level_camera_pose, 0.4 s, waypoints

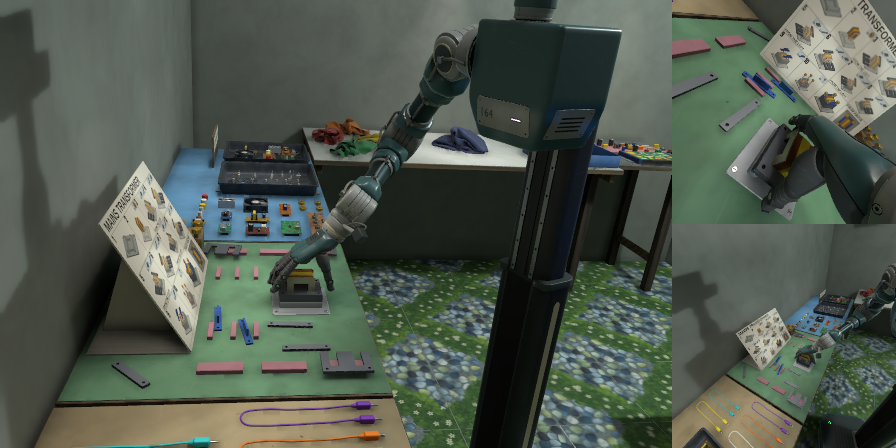R -26 605 1174, -1 100 4, -97 0 -24, 96, tips 13 -10 123, 23 123 115, 4 116 124, -15 125 114, -30 110 98. Base. Camera 644, 2 35 93, 100 -7 0
R493651543499600504403500476096t500500500i500500500m500500500r500500500l500500500 B500500500

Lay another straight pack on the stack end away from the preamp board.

R494648543t500499500m500501500r500499500
